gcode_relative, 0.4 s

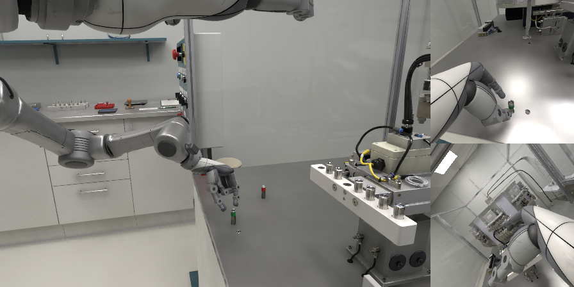R 523 -122 496, 46 88 -12, 89 -44 12, 104, tips 9 -10 133, 25 112 135, 7 113 135, -11 113 131. L 619 304 56, 20 -40 -89, -89 -46 1, 13, tips 15 -30 134, 16 -71 136, 7 -47 80, -11 -44 72. Camera 450 -417 439, 18 95 -27, 98 -19 -3

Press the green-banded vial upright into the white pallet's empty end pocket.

T1 G91 G1 X-0.1 Y-0.1 Z0.0
T2 G91 G1 X4.1 Y-8.7 Z-10.2 A0.0 B0.0 C0.0 S13.5
